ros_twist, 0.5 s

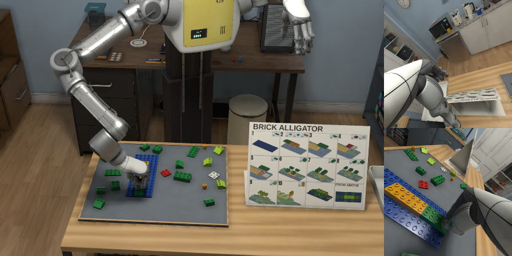R 528 -429 46, 0 0 -100, 37 93 0, 0, tips 17 44 134, 18 54 135, 7 47 71, -11 44 63. L 580 96 550, 0 0 -100, -100 0 0, 104, tips 9 10 133, 25 -112 135, 6 -113 135, -11 -113 131. Base. Camera 1781 -711 1222, -76 29 -58, 36 93 1

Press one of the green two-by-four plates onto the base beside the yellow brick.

right_twist: {linear: {x: 0.020, y: -0.009, z: 0.046}, angular: {x: 0.00, y: 0.00, z: 0.00}}
right_gripper: {position: 0.007}
right_thumb: {thumb_x: -0.011, thumb_y: -0.076, thumb_z: 0.025}
right_index: {index_x: -0.016, index_y: 0.088, index_z: 0.030}
right_middle: {middle_x: 0.000, middle_y: 0.000, middle_z: 0.017}
right_ring: {ring_x: 0.000, ring_y: -0.002, ring_z: 0.017}
left_twist: {linear: {x: -0.002, y: 0.001, z: 0.001}, angular: {x: 0.00, y: 0.00, z: 0.00}}
left_gripper: {position: 0.104}
left_thumb: {thumb_x: 0.000, thumb_y: 0.000, thumb_z: 0.000}
left_index: {index_x: 0.000, index_y: 0.000, index_z: 0.000}
left_middle: {middle_x: 0.000, middle_y: 0.000, middle_z: 0.000}
left_ring: {ring_x: 0.000, ring_y: 0.000, ring_z: 0.000}
cmd_vel: {linear: {x: 0.000, y: 0.000}, angular: {z: 0.000}}
